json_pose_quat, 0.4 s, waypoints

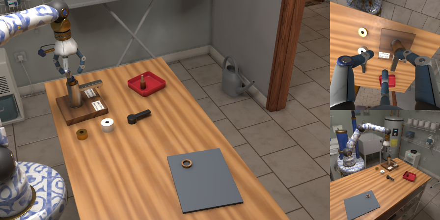R 294 416 1062, -1 -1 -100, 12 99 -1, 58, tips 0 -37 147, 32 19 146, -32 18 146. Base. Camera 401 -929 1847, 15 78 -60, 98 -21 -3
{"arm": {"position": [0.294, 0.416, 1.062], "rotation": [0.005, -0.058, -0.998, 0.005], "gripper": 0.058, "thumb": [0.000, -0.037, 0.147], "index": [0.032, 0.019, 0.146], "middle": [-0.032, 0.018, 0.146]}, "base": [0.000, 0.000, 0.000]}

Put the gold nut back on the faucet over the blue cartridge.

{"arm": {"position": [0.299, 0.323, 1.033], "rotation": [0.006, 0.083, -0.997, 0.007], "thumb": [0.000, -0.038, 0.147]}}
